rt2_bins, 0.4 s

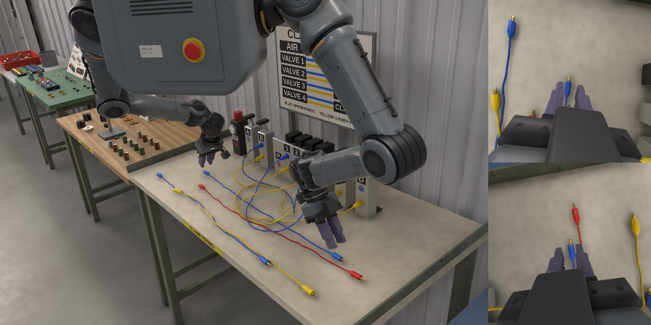R 101 -295 56, -26 -43 -86, -85 52 0, 25. L 490 259 58, 30 40 -87, 80 -61 0, 25. Base. Camera -850 -446 774, 83 34 -44, 33 -94 -9

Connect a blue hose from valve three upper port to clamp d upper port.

0 128 129 126 128 128 124 188 128 128 125 128 128 131 188 128 128 128
